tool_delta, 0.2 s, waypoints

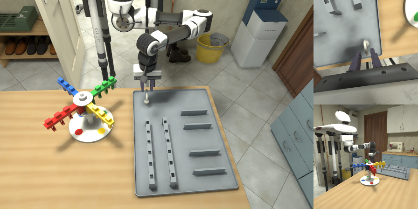R -8 649 615, 0 100 -1, -100 0 -10, 28. Base. Camera 761, 4 78 63, 100 -5 0

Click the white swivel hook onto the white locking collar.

R500503553500500500500 B500500500
